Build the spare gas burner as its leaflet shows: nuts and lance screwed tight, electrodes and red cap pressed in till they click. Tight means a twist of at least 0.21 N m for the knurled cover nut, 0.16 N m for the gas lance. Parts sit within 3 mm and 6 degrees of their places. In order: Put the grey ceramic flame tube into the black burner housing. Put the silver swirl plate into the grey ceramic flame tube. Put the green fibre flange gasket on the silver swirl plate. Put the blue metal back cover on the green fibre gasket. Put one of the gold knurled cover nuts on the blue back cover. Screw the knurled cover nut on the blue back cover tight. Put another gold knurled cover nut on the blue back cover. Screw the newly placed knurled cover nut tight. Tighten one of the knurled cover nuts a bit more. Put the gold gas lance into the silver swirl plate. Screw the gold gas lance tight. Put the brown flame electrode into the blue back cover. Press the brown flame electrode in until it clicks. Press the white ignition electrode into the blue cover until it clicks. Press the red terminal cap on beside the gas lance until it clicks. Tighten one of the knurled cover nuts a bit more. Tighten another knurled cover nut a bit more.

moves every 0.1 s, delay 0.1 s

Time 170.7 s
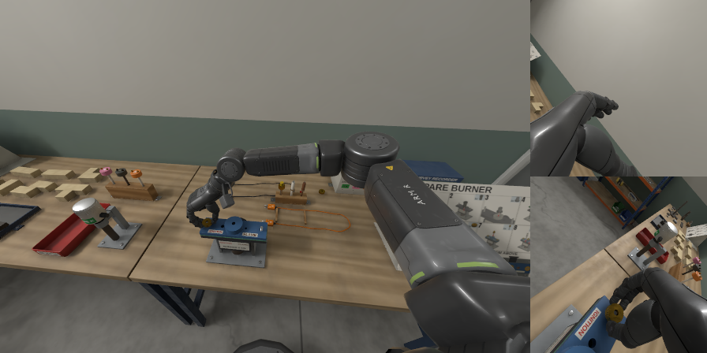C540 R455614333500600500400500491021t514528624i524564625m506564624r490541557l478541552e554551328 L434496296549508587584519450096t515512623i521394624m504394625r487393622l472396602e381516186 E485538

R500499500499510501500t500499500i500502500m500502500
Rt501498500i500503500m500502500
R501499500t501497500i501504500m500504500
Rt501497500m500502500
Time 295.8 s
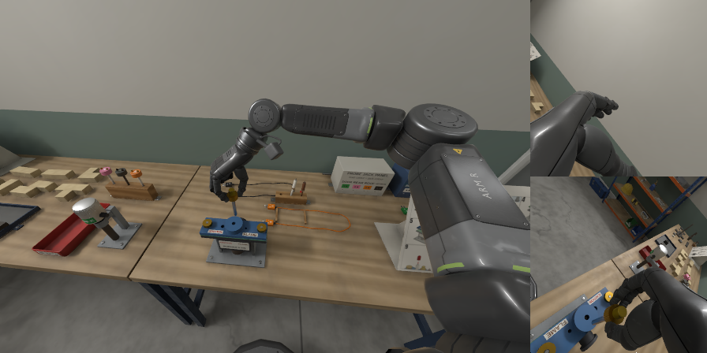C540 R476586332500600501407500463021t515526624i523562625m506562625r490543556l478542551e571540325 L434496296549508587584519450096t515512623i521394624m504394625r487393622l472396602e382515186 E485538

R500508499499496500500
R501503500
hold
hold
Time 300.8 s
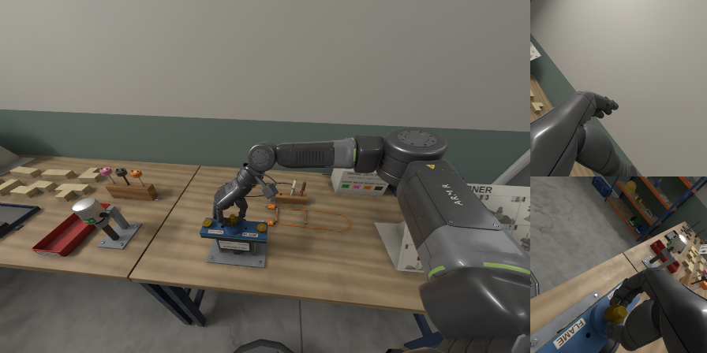C540 R476609331500600499402500479021t515526624i523562625m506562625r490543556l478542551e574545325 L434496296549508587584519450096t515512623i521394624m504394625r487393622l472396602e381515185 E485538

R501499500500532500500
R501500500500532500500
R501500500500531500500e496484497
R501500499500530500500e499506502
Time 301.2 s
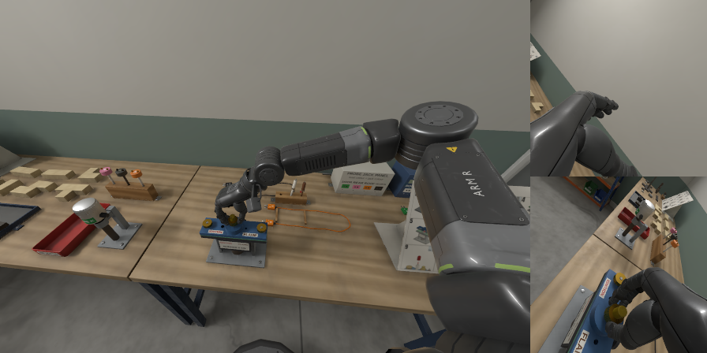C540 R476609331500600499402500518021t515527624i525562626m507563625r490543556l478542551e573535323 L434496296549508587584519450096t515512623i521394624m504394625r487393622l472396602e381515186 E485538

R501500500500532500500
R501500500500539500500
R501500500500544500500
R501500500500549500500t504513496i498492497m499492497e466500506
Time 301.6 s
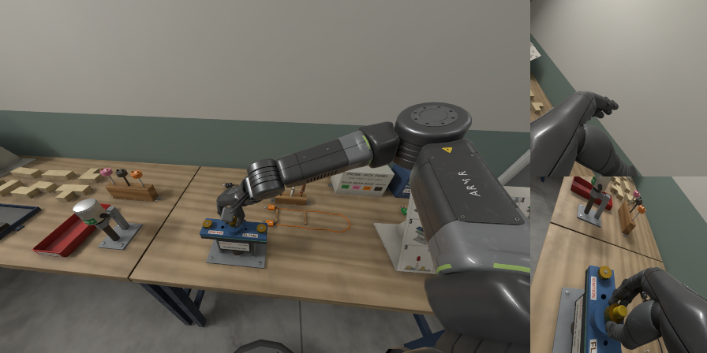C539 R476609332499600499421500561021t515527624i525562626m507563625r490543556l478542551e571537324 L434497296549508587584519450096t515512623i521394624m504394625r487393622l472396602e381516186 E485538

R501500501500552500500
R501500500500553500500e449499503
R501500500500553499500
R501500500500545499500
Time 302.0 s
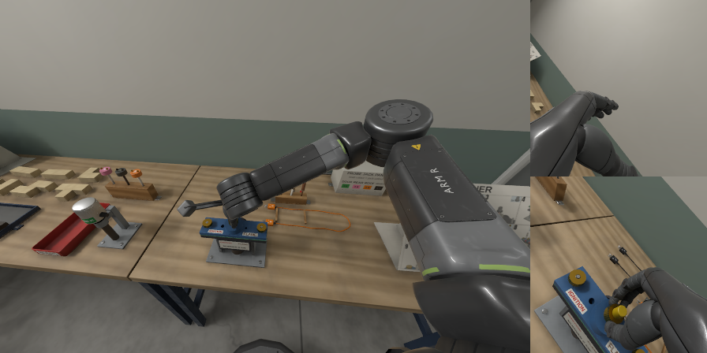C540 R476609332498600500490500600021t516527624i525562625m506562625r490543556l478542551e550537326 L434496296549508587584519450096t515512623i521394624m504394625r487393622l472396602e382515186 E485538

R501499500500535499500e467503498
R501499499500520500500i498493498m500494498
R501499500500508500500
hold
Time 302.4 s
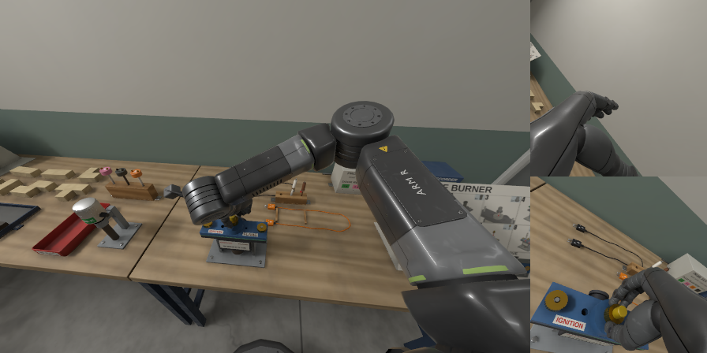C540 R476609332498600501531499595021t516526624i524562625m506562625r490543556l478542551e543538326 L434496296549508587584519450096t515512623i521394624m504394625r487393622l472396602e382515186 E485538

hold
R500500500499488499500t501511497i499494498m500495498
R500500499499474499500t500504499i500498499m500498499
R501500499499459499500t500499500i500501500m500501500e534495501
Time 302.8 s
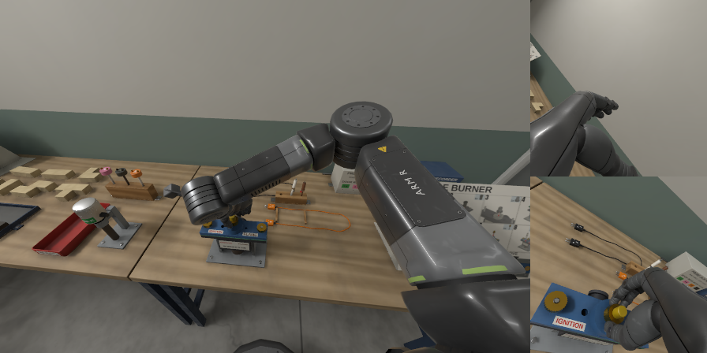C540 R476609332499600500521500598021t516527624i524562626m506562625r490543556l478542551e546537326 L434496296549508587584519450096t515512623i521394624m504394625r487393622l472396602e382515186 E485538

R501500499500449499500t500498500i500501500m500501500
R501499499500445500500t500498500i500501500m500502500e549499497
R501499499500445500500t499497500i500502500m500502500
R501499499500449500500t500496500i500503500m500503500
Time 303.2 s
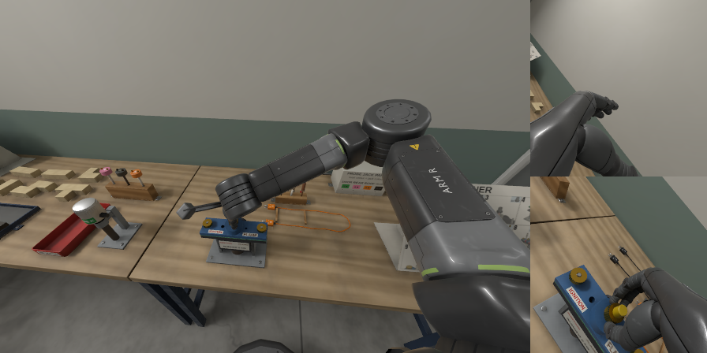C540 R476609331501600500451500587026t517525624i524565626m506565625r490543556l478542551e565536325 L434496296549508587584519450096t515512623i521394624m504394625r487393622l472396602e382515185 E485538

R501500499499455500500t500498500m500503500e527493493
R501500500499460500500t500501500
R501498501500463501500t500501500m500501499
R501499501500467501500i500501500m500501500r500500501l500500501
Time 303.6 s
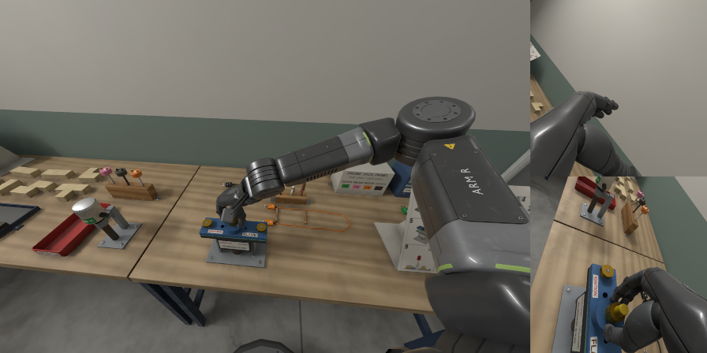C540 R476609331501600500409501541030t516523624i524568626m506568625r490543556l478542551e573535323 L434496296549508587584519450096t515512623i521394624m504394625r487393622l472396602e381515186 E485538

R500499502500468501500t499500500i500503500m500502500r500499502
R500500502500466500500r500497503e504532506
R501500501500463500500r500498506l500499503
R501500500500461500500i499500499r500500504l501498506
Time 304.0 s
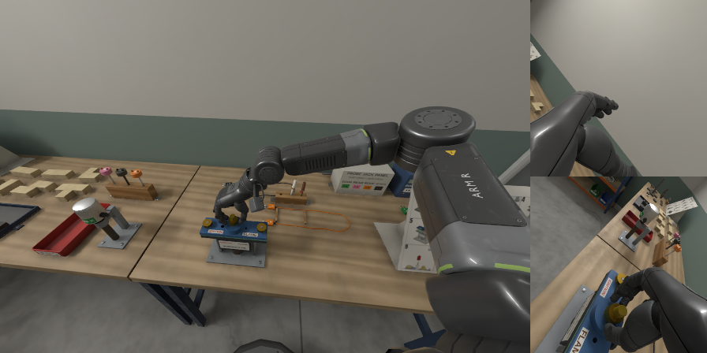C539 R476609332501600500400501494032t516523624i524571626m506570625r490541558l478542552e575546325 L434496296549508587584519450096t515512623i521394624m504394625r487393622l472396602e381515186 E485538

R500499500500456500500m501500500r500500503
R500499500500449500500r500499503
R500499499500445500500r500499503l500500502e456516508
R500499500500443500500
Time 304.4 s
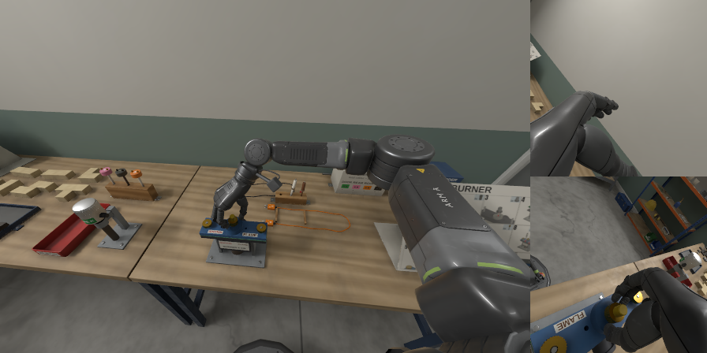C540 R476609332500600500425500434032t516523624i523570625m507570625r490540563l478540558e563556328 L434496296549508587584519450096t515512623i521394624m504394625r487393622l472396602e381515185 E485538

R500499500500443500500r500500502e446503502
R500500500500444500500m500499500r500501502l501499501
R501499500501452499500t499504500i500497500m500495500e454496496
R501500500501462499500
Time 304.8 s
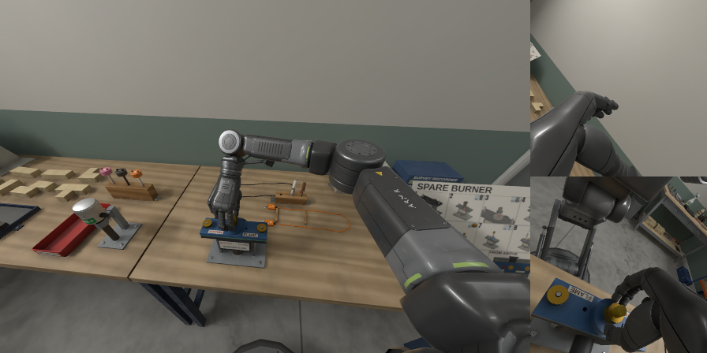C540 R476609331499600499486499401032t516523624i523570625m507570625r490540566l478540559e546557328 L434496296549508587584519450096t515512623i521394624m504394625r487393622l472396602e382515185 E485538

R502499500501477499500m500495500
Rt500503500i500497500
Rt500498500i500497500
Ri500497500m499500500
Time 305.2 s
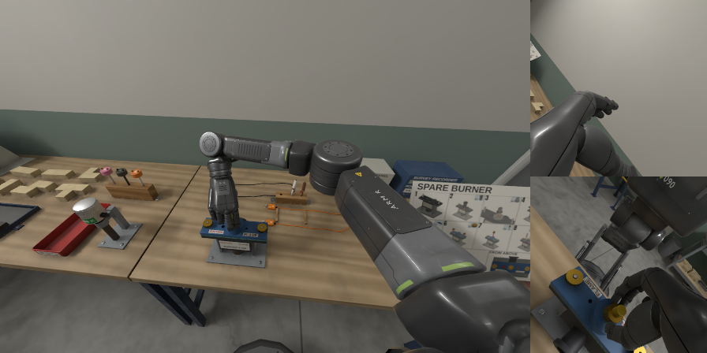C540 R476609331500600499523500403025t515526624i523567625m507565625r490540567l479539559e537556327 L434496296549508587584519450096t515512623i521394624m504394625r487393622l472396602e382515186 E485538

Rt501503499i500501500m500498499r500500499
R501499501500509500500t501511498i500498499m500495498r500500497l500500498
R501500501500521500500t502518496i499495498m500492497e516499503
R502500501500535500500i499494498r500500497l501500497
